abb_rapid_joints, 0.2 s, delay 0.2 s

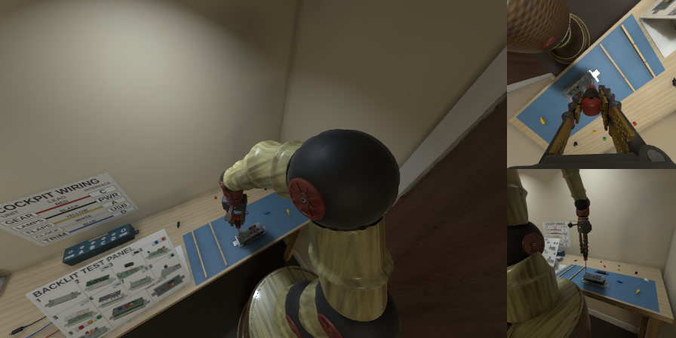R joints -9 -5 24 120 0 40 42, 421 60 1069, 0 0 -100, 55 84 0, 31. Torso joints 283. Base. Camera 49 157 1777, 64 -30 -71, -43 -90 0
MoveAbsJ [-8.7,-5.3,24.3,120.3,-0.1,40.5,42.1], vmax, fine, tool0;
g_MoveTo 30.7;
Set_torso [283.0];
Set_base [0.0,0.0,0.0];

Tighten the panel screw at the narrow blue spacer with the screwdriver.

MoveAbsJ [-9.1,-5.5,24.6,120.1,-0.1,40.7,-13.2], vmax, fine, tool0;
g_MoveTo 22.1;
Set_base [0.0,0.1,0.0];
